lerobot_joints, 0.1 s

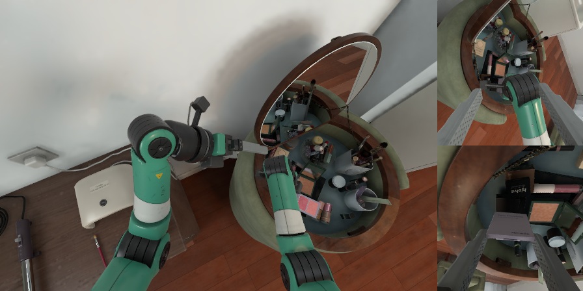R joints -6 24 69 152 105 -60, 344 -271 162, -17 -47 -86, 89 -45 7, 63. L joints -14 37 102 -136 108 37, 412 -69 426, 14 -71 -69, -12 -70 71, 80. Torso joints 313. Base. Head 0 69. Camera 256 0 874, 36 0 -93, 0 -100 0
{"right_j1.pos": -6.5, "right_j2.pos": 23.8, "right_j3.pos": 68.7, "right_j4.pos": 152.2, "right_j5.pos": 105.3, "right_j6.pos": -60.2, "right_grip.pos": 78, "left_j1.pos": -14.1, "left_j2.pos": 37.2, "left_j3.pos": 101.6, "left_j4.pos": -136.1, "left_j5.pos": 108.2, "left_j6.pos": 36.8, "left_grip.pos": 100, "t1.pos": 312.6, "forward.pos": 0.0, "left.pos": 0.0, "turn_left.pos": 0.0, "pan.pos": 0.0, "tilt.pos": 68.7}

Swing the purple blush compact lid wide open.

{"right_j1.pos": -4.6, "right_j2.pos": 26.9, "right_j3.pos": 57.0, "right_j4.pos": 154.4, "right_j5.pos": 98.4, "right_j6.pos": -60.0, "right_grip.pos": 67, "left_j1.pos": -13.6, "left_j2.pos": 37.2, "left_j3.pos": 97.4, "left_j4.pos": -134.6, "left_j5.pos": 106.6, "left_j6.pos": 32.1, "left_grip.pos": 100, "t1.pos": 312.6, "forward.pos": -0.1, "left.pos": 0.1, "turn_left.pos": 0.0, "pan.pos": 0.0, "tilt.pos": 68.7}
